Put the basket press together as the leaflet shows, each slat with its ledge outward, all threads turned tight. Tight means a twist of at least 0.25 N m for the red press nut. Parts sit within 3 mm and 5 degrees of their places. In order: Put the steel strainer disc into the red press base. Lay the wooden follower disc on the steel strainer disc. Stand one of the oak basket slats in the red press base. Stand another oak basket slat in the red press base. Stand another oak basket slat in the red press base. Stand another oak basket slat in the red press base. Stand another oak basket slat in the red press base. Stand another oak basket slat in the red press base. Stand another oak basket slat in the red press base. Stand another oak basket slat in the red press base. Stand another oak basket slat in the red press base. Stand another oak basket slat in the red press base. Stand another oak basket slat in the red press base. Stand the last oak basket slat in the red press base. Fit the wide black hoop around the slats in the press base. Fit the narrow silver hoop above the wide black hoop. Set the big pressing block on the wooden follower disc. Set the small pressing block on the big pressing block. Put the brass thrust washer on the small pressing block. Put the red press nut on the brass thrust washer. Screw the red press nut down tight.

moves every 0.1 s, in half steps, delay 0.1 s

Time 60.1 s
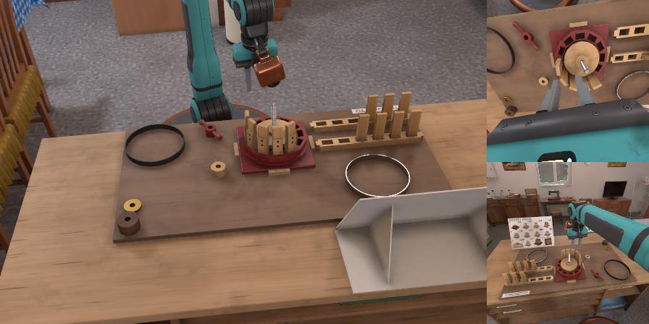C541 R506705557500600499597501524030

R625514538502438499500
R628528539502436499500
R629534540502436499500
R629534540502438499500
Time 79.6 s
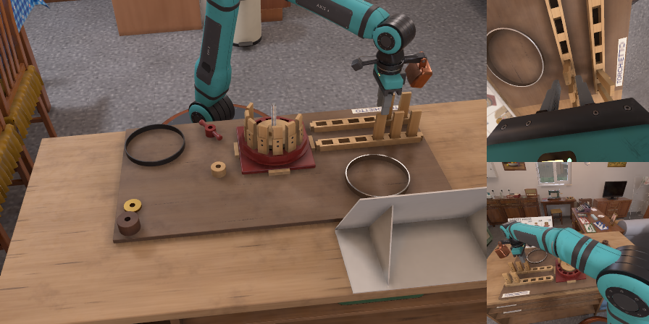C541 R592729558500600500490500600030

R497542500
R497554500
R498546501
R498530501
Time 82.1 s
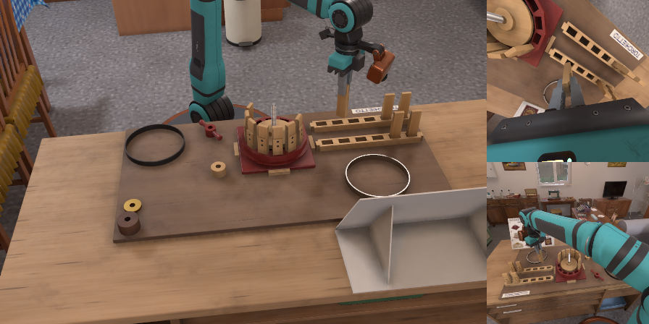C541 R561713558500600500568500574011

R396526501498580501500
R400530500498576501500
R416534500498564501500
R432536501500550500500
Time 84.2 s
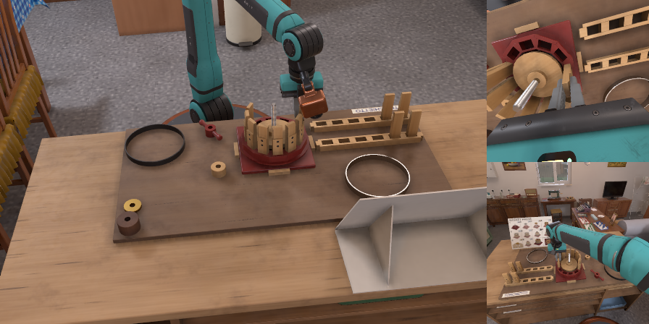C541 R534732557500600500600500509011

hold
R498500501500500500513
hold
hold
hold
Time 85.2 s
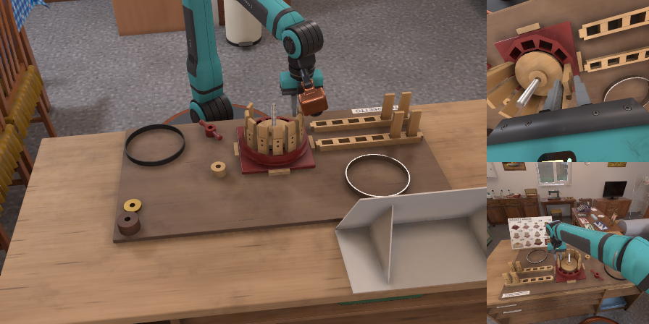C541 R534729557500600500600500509024

R515382509500510500500
R537390517500524500506
R561412525500540500500
R586448534500558500500
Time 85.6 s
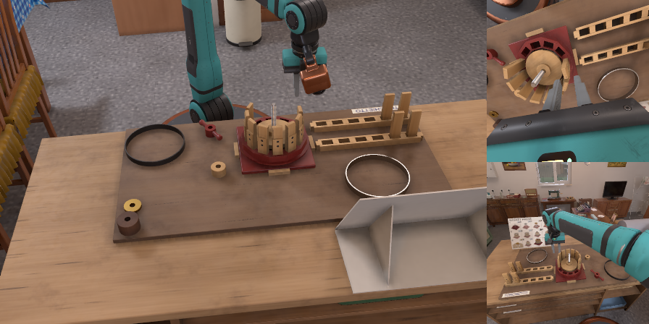C541 R536713558500600500600500506025

R606486541500570500500
R617516545502578499500
R621534547502582499500
R621540549500582497500
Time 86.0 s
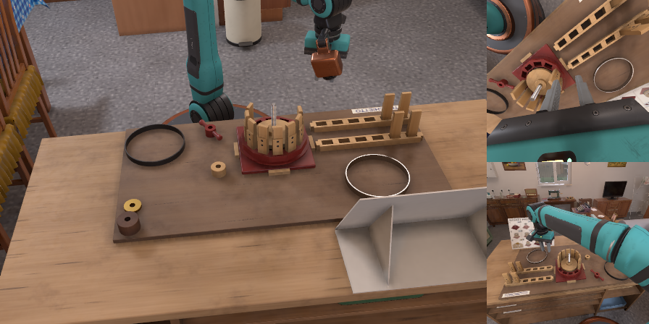C541 R553706564499600499594500466030

R621544549499582498500
R621544549499582498500
R620544548502582499500
R619546546502580499500
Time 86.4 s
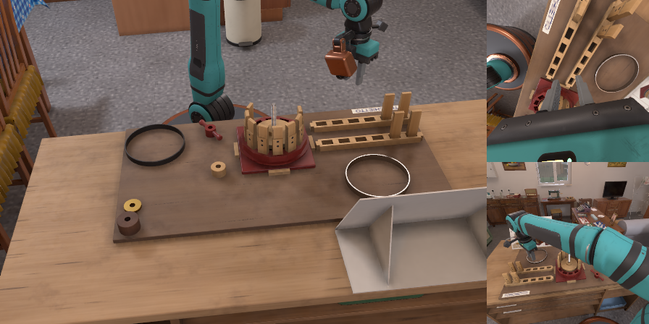C541 R571712571499600499572500431030

R615548544502576499500
R601550540500568497500
R583550534500556497500
R558544525500540497500
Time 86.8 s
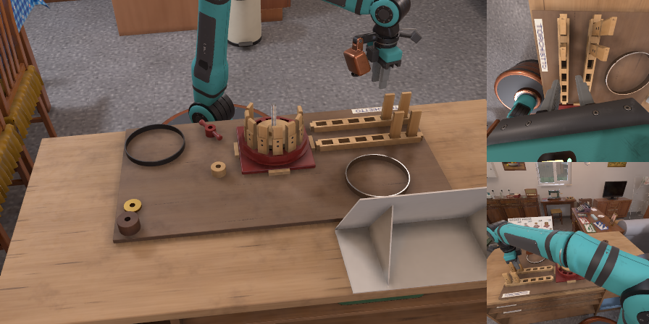C541 R594722578499600499528500404030

R535534515502524499500
R515520509502512499500
R504508505
hold
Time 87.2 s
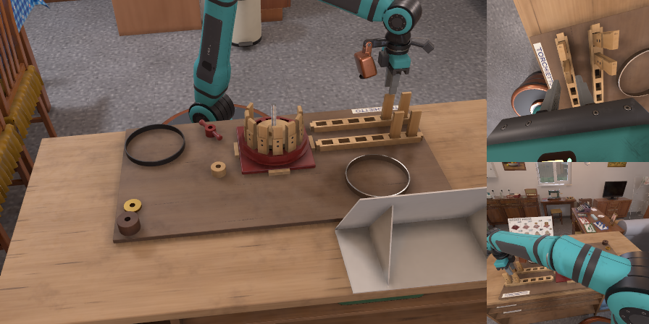C541 R602729582500600500510500400030

hold
hold
R498520501
R500542500
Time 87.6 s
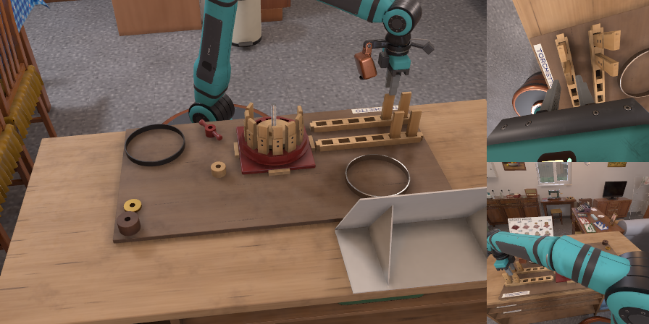C541 R602729582500600500509500400030

R500554500
R498546501
R497530502
R497514502
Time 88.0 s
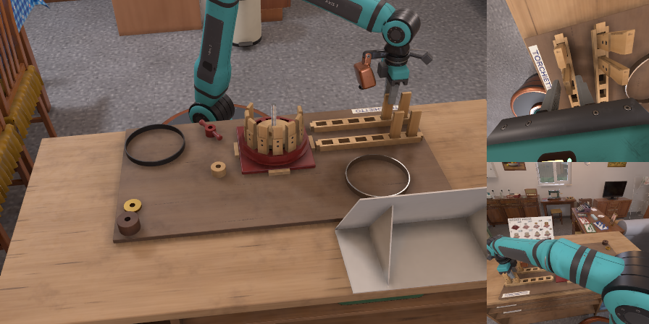C541 R602738581500600500509500400030

hold
hold
hold
R498496501500500500470
hold
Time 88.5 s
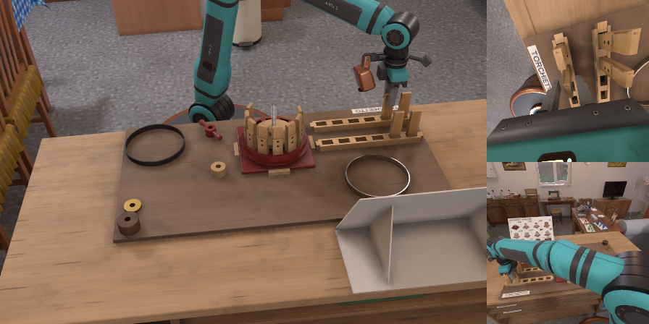C541 R602739581500600500509500400030

hold
hold
R500490503
R500476503
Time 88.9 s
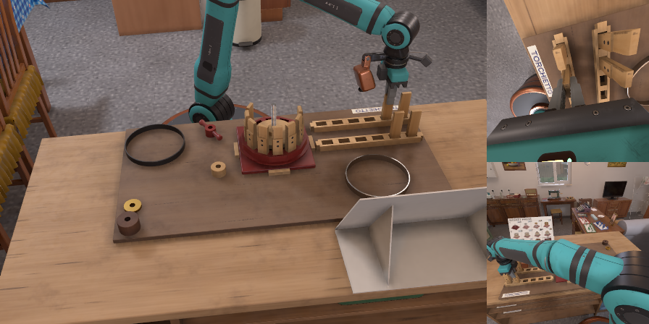C541 R602739581500600500509500400011

R498452501
R497422502
R493398501
R484382500500498500500
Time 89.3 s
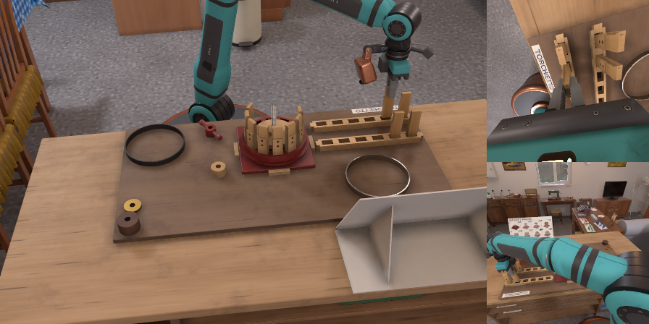C541 R602730581500600500509500400011

R466382499500494500500
R442394495500490500500
R415416493500488500500
R394444489500484500500
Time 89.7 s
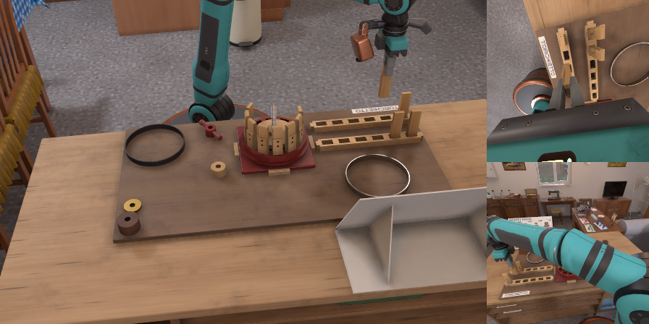C541 R596712581500600500513500401011

R378468488498482501500
R370486488498480501500
R366494486498480501500
R365500487498480501500
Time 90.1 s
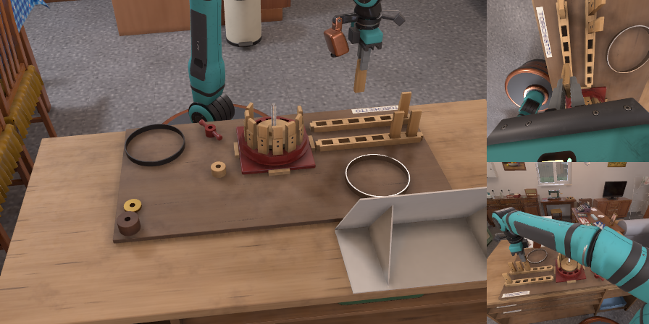C541 R576707579500600500524500403011

R365502487498480501500
R365502487498480501500
R366502486500480500500
R365502485500480500500
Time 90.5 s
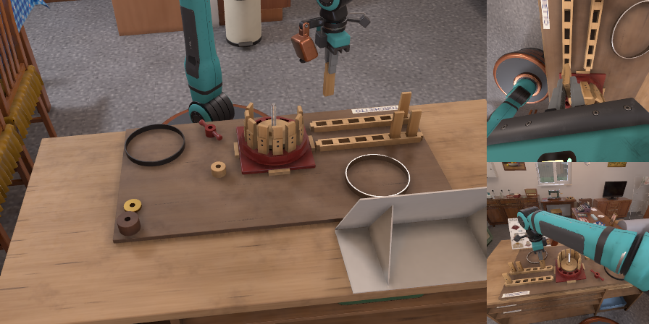C541 R553707576500600500535500406011

R364502486498480501500
R364502486498480501500
R365506487498480501500
R369514487500480503500
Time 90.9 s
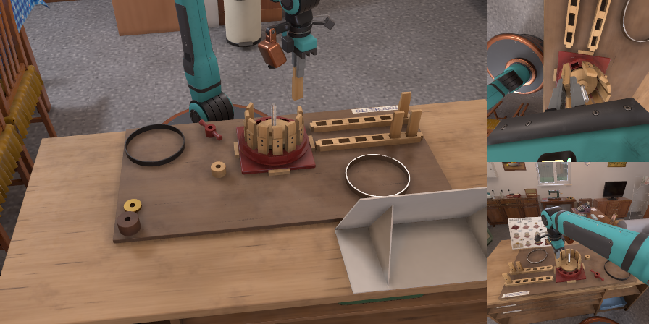C541 R531708574501600500546500411011

R378528488500482503500
R392548489500484503500
R416562490498488501500
R441570493498490501500
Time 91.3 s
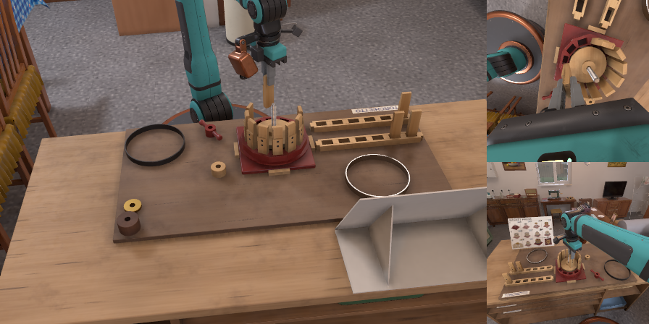C541 R511714572501600501555500417011

R465562497
R483546498
R493528501
hold
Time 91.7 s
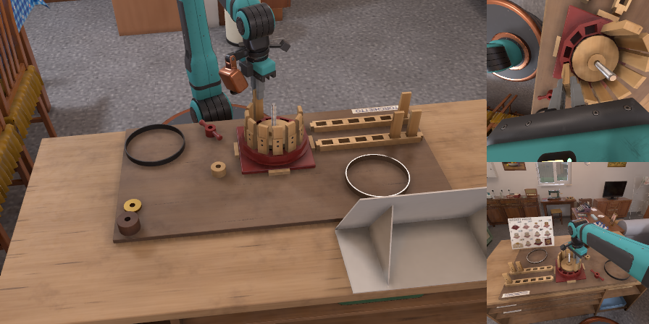C541 R505724571500600500558500419011

hold
hold
hold
R500506503
R500516503
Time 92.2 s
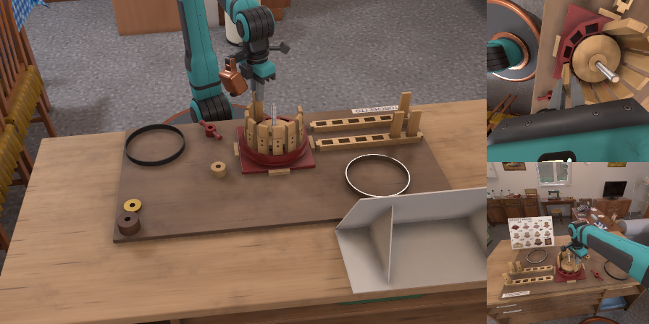C541 R505725571500600500558500418011

R500526503
R500530503
R500530503
R500526503
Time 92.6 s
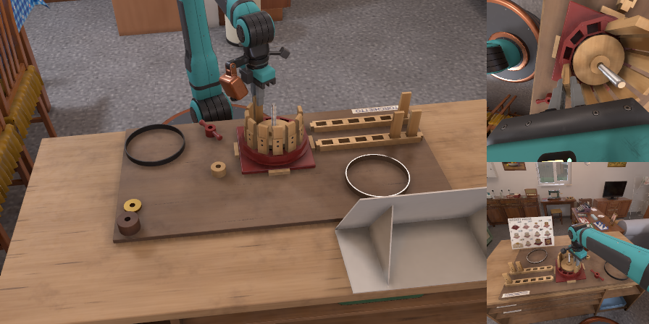C541 R505729571500600500558500418011

R500516500
hold
R498504501
hold
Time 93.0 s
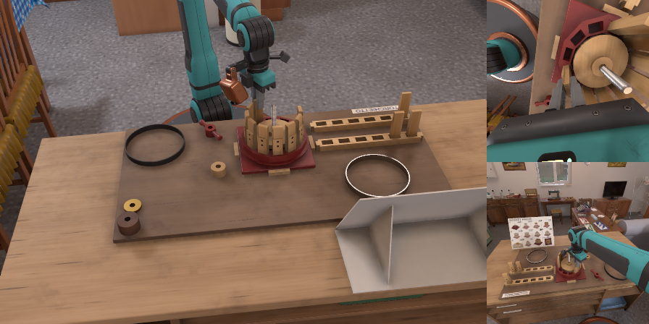C541 R505732571500600501558500418011

hold
R498504501498500501513
hold
hold
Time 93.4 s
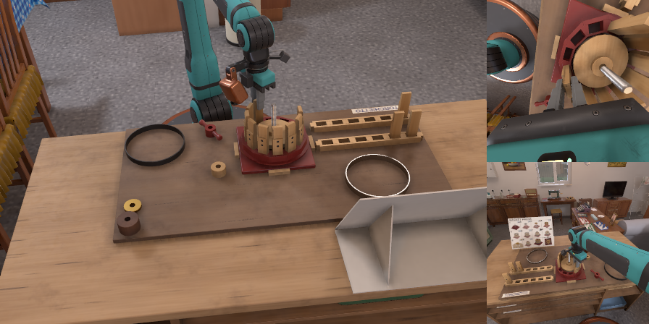C541 R505732571500600500558500418024

R500498503
R500488503
R501474502
R501448502
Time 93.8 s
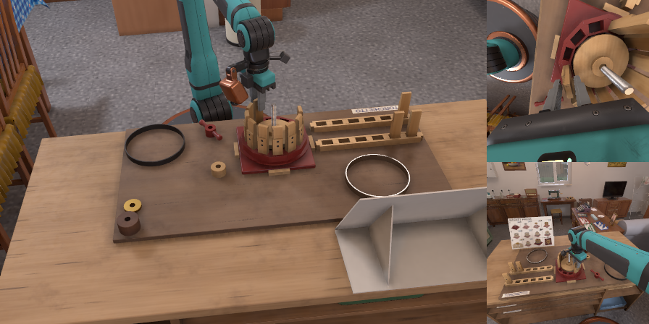C541 R505732571500600500558500418024

R501418502
R506394501500502500500
R518380501
R542386498500506500506
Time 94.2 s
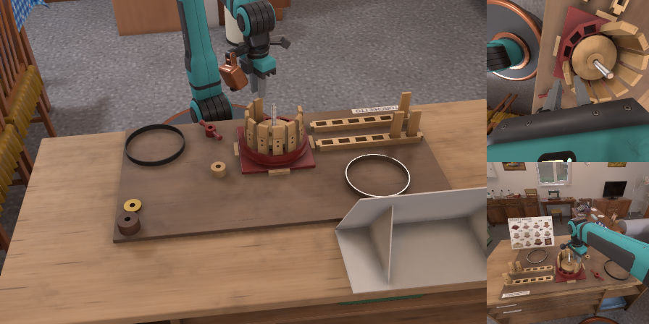C541 R505718571500600500557500418024

R570408495500510500500
R598442491500514500500
R619478489502518499500
R631506488502520499500
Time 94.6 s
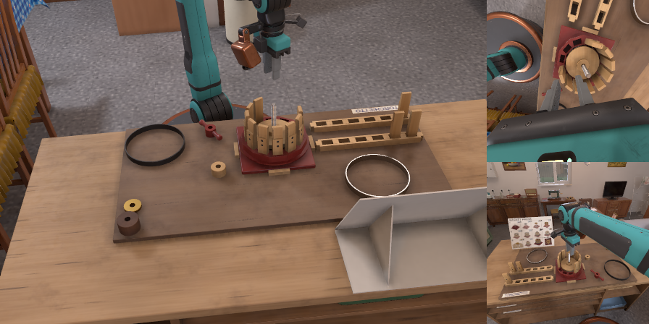C541 R517704570499600499552500415030

R638524487502520499500
R638530487502520499500
R638534487499520498500
R638534487499522498500
